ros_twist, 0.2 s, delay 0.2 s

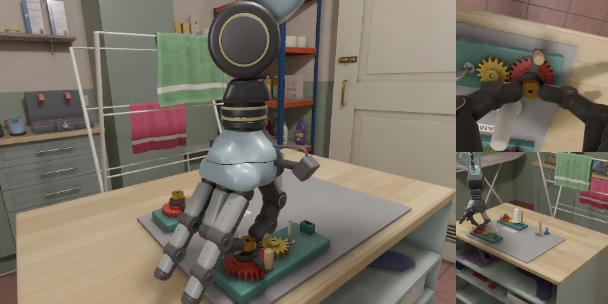R 671 -3 923, 0 0 -100, 26 97 0, 19, tips 0 -24 157, 30 121 160, 0 18 159, -30 119 162. Camera 502 322 1163, 50 -83 -26, -86 -51 -3

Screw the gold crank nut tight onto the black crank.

twist: {linear: {x: 0.000, y: 0.000, z: 0.000}, angular: {x: -0.02, y: -0.01, z: -0.60}}
gripper: {position: 0.003}
thumb: {thumb_x: 0.000, thumb_y: 0.000, thumb_z: 0.000}
index: {index_x: 0.000, index_y: -0.025, index_z: 0.015}
middle: {middle_x: 0.000, middle_y: -0.005, middle_z: 0.000}
ring: {ring_x: 0.000, ring_y: -0.014, ring_z: 0.007}
